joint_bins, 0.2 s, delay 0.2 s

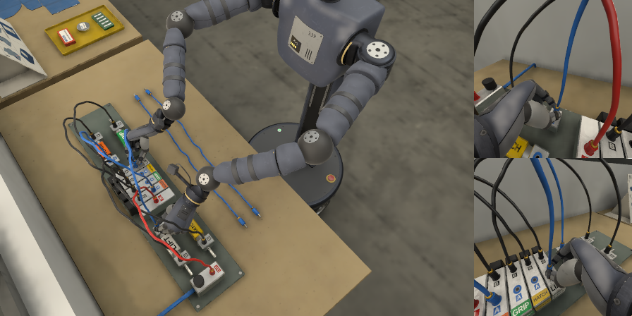R joints 77 23 -97 75 24 -61 136, 738 -109 78, 50 35 -79, 67 -74 9, 0, tips 16 36 124, 16 57 126, 7 45 63, -10 43 56, -22 42 51. L joints 82 18 -110 55 37 -36 128, 799 127 69, 44 -43 -79, -78 -62 -9, 0, tips 16 -37 124, 16 -58 126, 6 -45 62, -10 -43 56, -22 -42 50. Torso joints 669. Base. Camera 906 605 1155, -35 -40 -85, -78 63 2

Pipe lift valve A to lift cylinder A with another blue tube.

126 125 128 124 125 126 131 0 128 128 128 128 127 127 128 128 128 128 128 128 128 128 128 125 125 129 124 124 125 133 0 128 128 128 128 128 128 128 128 128 128 128 128 128 128 128 128 128 128 128
